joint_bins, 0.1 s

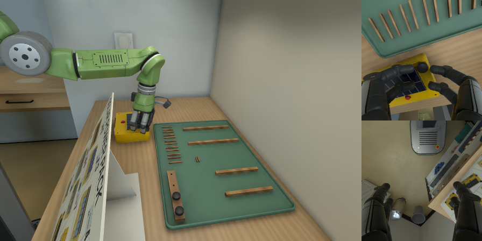R joints -20 -43 87 74 105 165 34, 378 -91 1058, 0 0 -100, 0 100 0, 126, tips 18 -74 147, 18 74 147, -18 74 147, -18 -74 147. L joints 65 -7 42 56 134 122 -163, 223 545 847, -13 -9 -99, 56 -83 1, 28, tips 18 22 131, 18 -22 131, -18 -21 130, -18 21 130. Torso joints 828. Base. Camera 743 175 1237, -58 65 -49, 73 68 5

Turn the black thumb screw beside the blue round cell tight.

128 128 128 128 128 128 128 255 128 128 128 128 128 128 128 128 128 128 128 128 130 130 123 132 131 132 166 56 128 128 128 128 128 128 128 128 128 128 128 128 128 128 128 128
